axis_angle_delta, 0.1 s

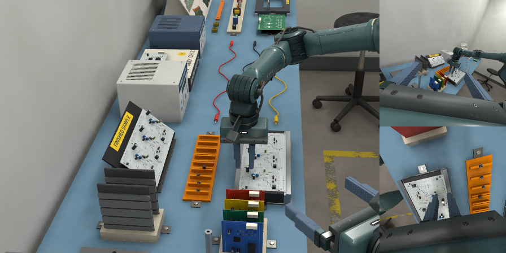R 449 -90 78, -1 -1 -100, 100 -8 -1, 21. L 335 329 320, 55 -83 -7, -83 -55 0, 110. Base. Camera 467 989 881, 9 -84 -54, -100 -7 -5

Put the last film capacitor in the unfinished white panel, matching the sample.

right position: 4.4 -2.6 -0.3; rotation: -0.53 -0.84 0.05 0.5
left position: 0.0 0.0 0.0
